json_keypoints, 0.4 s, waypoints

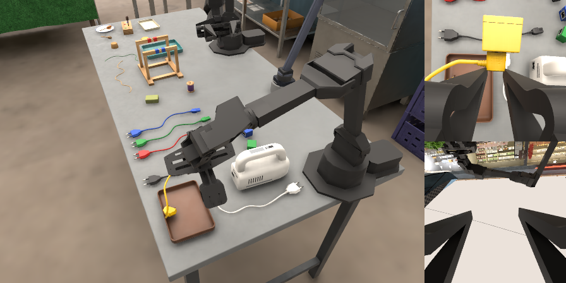R 294 75 317, 15 97 19, -99 14 5, 52. L 492 431 162, -7 -53 -85, -100 1 7, 17. Camera 605 912 695, -22 -70 -68, -95 32 -2
{"right": {"points": [276.3, -41.2, 294.7, 329.5, 70.4, 315.1, 258.2, 80.4, 318.8]}, "left": {"points": [500.2, 494.4, 263.2, 473.3, 431.4, 163.0, 510.6, 431.0, 160.2]}}

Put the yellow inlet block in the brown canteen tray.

{"right": {"points": [276.4, -41.2, 294.7, 329.5, 70.5, 315.2, 258.2, 80.4, 318.7]}, "left": {"points": [516.4, 513.2, 189.3, 495.8, 469.6, 78.5, 523.1, 470.0, 76.7]}}
